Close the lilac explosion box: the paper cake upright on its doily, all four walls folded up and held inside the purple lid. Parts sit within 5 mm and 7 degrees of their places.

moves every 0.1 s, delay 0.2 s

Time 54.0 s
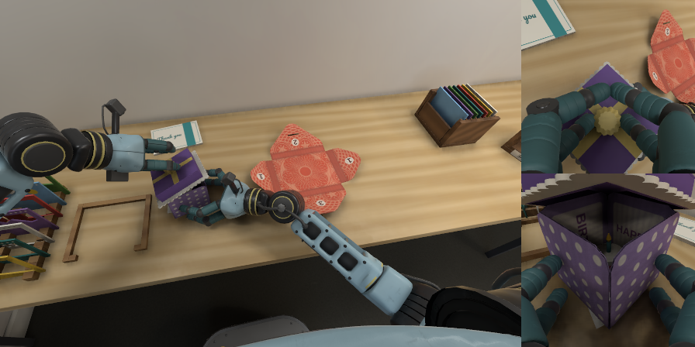C554 R463631327407524527528500596085t519450631i519551631m481550631r481450631e570620259 L452605333545574550589463474000t519509628i519495627m481480632r481519632e383583246 E489554

R501499499i500498500 L511510496505500517500
R503499498i500498501 L510510497505500517500
R506499497 L508509497505500515500
R510499496 L506508498504500514500
R517499495i500497500 L504506498503500510500
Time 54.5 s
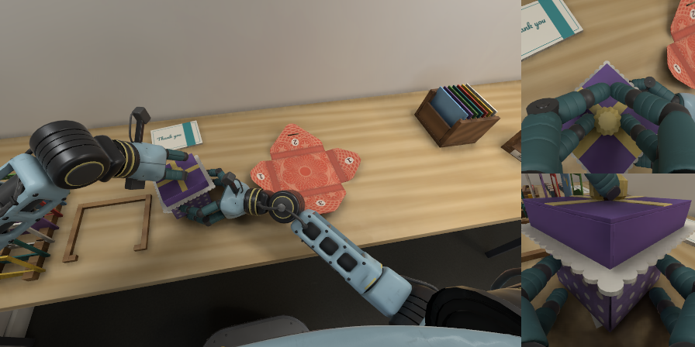C554 R464631327407524527528500596085t519450631i519551631m481550631r481450631e570620258 L456609332525579555595489472000t519509628i519495627m481480631r481519632e388585252 E489554

R524499493i500499500 L502505499502500507500r500485494
R528498491 L501503499501500504500
R529497491i500501500 L500502499
R521498493 Lm500515495
hold
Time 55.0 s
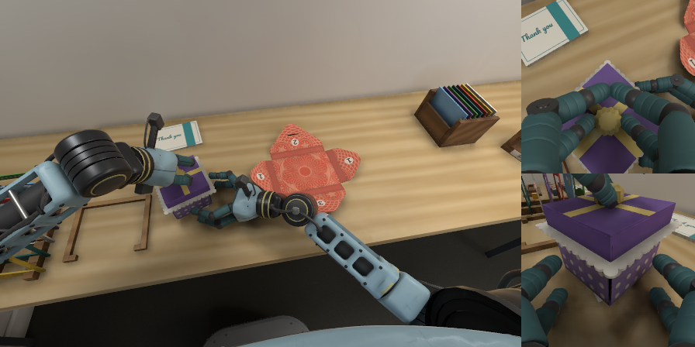C554 R471631325407524527528500596083t519450631i519549631m481550631r481450631e575620256 L457610332517580558596500472000t519509628i519495627m481480631r481519631e389586255 E489554

hold
hold
hold
hold
hold
R500500500
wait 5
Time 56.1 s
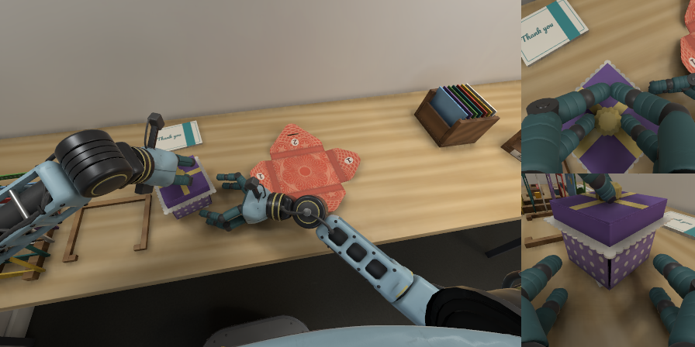C554 R475631324407524527528500596084t519450631i519549631m481550631r481450631e580618254 L457610332517580558596500472000t519509628i519495627m481481631r481519631e389586255 E489554

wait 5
Lt500501500i500501500m500514495r500486495
Lt500507501i500493502m500507497r500493497
Lt500516503i500481504m500495500r500505500
Lt500520503i500475504m500489500r500511500
Lt500516502m500488500r500513500
R500499500 Lm500487500r500513500
Lm500489500r500511500
Lm500492500r500509500
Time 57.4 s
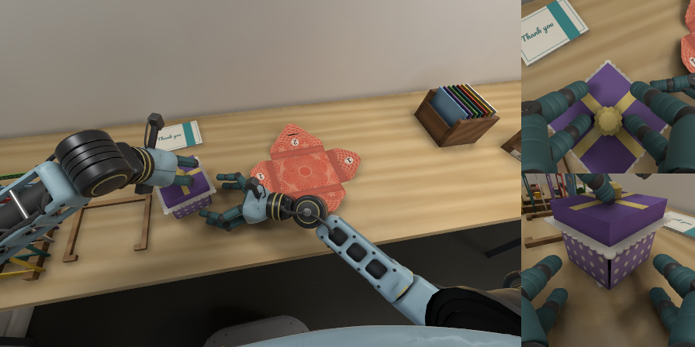C554 R475631324407524527528500596084t519450631i519549631m481550631r481450631e580618254 L457611332517580558596500472041t519529631i519472631m481473631r481527631e389586255 E489554

R502498499 L500498499m500494500
R506493497 L499491496r500505501
R511488496 L498480493m500498501r500503501
R515484494 L496467491m500503501r500497501
R518481494 L494457490m500505500r500495500
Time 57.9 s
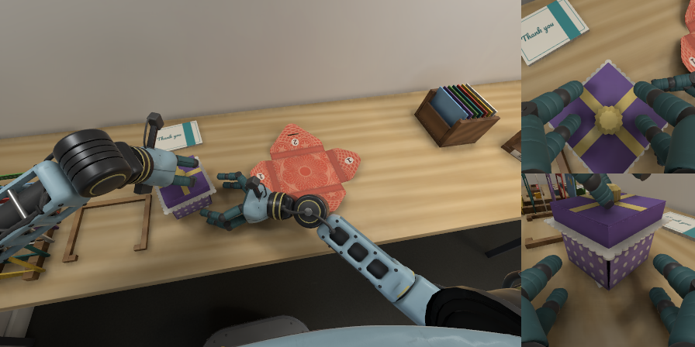C554 R476629323407524527528500596084t519450631i519549631m481550631r481450631e582618254 L456609331517580558596500472045t519531631i519469631m481464631r481537631e389585254 E489554

R519481494e514495493 L492452491r500495500e494480507
R518481494 L492453493
R517482494 L493460495r500498500
R514484495 L494470497
R510490497 L497482498
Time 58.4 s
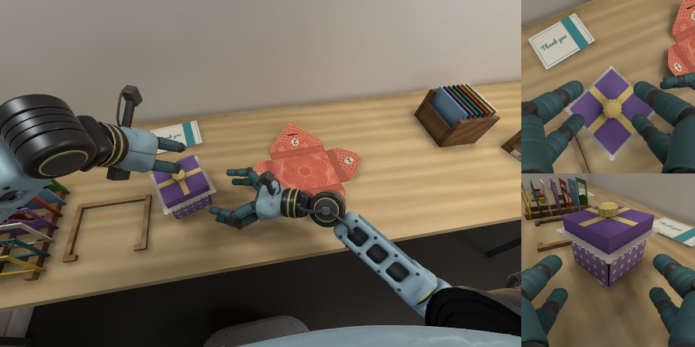C554 R483622321407524527528500596084t519450631i519550631m481550631r481450631e586616252 L454593328517580558596500472045t519531631i519469631m481468631r481532631e387580256 E489554

R505494498
hold
L500499499
hold
R500500499
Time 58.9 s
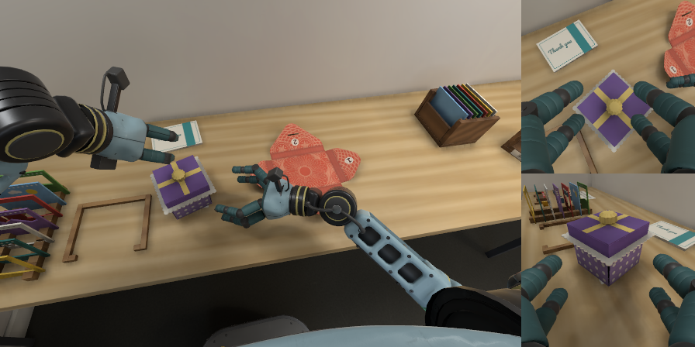C554 R486619321407524527528500596084t519450631i519550631m481550631r481450631e590614251 L452587328517580558596500472045t519531631i519469631m481468631r481531631e386577258 E489554

hold
hold
hold
hold
hold
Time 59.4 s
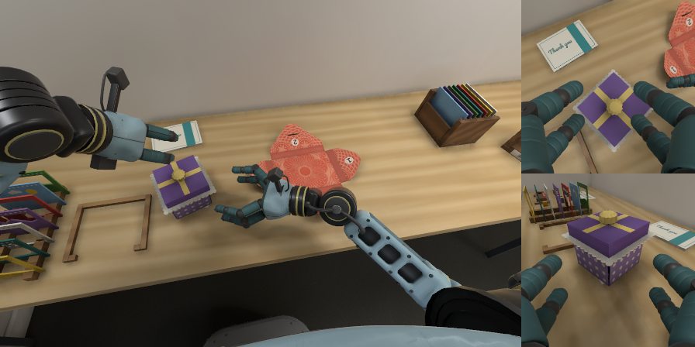C554 R486619321407524527528500596084t519450631i519550631m481550631r481450631e590614251 L452587328517580558596500472045t519531631i519469631m481468631r481531631e386577258 E489554

hold
hold
hold
hold
hold
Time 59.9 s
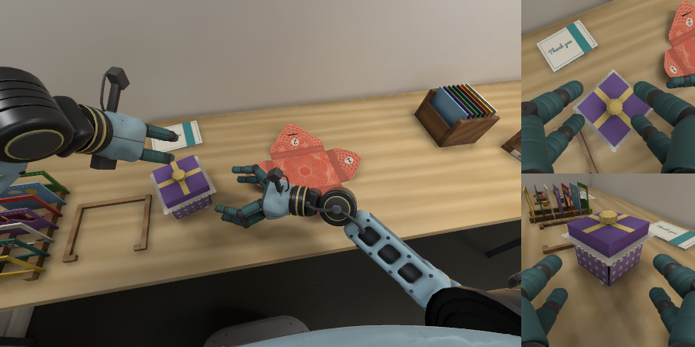C554 R486619321407524527528500596084t519450631i519550631m481550631r481450631e590614251 L452587328517580558596500472045t519531631i519469631m481468631r481531631e386577258 E489554

done
